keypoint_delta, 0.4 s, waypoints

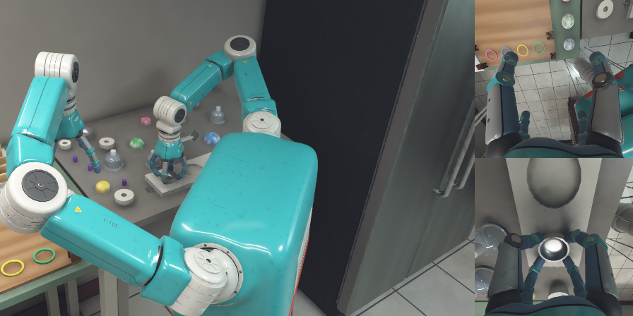R -108 989 1321, 0 100 -1, -13 -1 -99, 46, tips 0 -30 123, 30 0 123, 0 30 124, -30 0 123. L -301 723 986, 0 100 0, 26 0 96, 126, tips 0 73 123, 73 0 123, 0 -73 123, -73 0 123. Base. Camera 1023, 5 57 82, 100 -10 0

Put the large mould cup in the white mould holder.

R489472511503500535495501468t500482500i518500500m500517500r483500500 L500500500 B499500500
